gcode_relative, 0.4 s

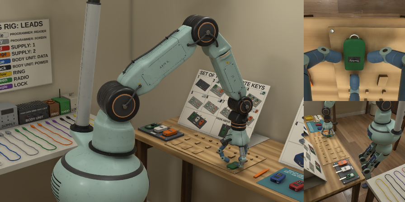R 474 -10 12, 0 0 -100, 20 98 0, 47, tips 0 -32 133, 27 16 133, -27 16 133. Base. Camera -509 -1327 770, 40 87 -30, 91 -41 2

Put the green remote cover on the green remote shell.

G91 G1 X0.1 Y0.2 Z-5.8 A0.0 B0.0 C0.0 S47.3
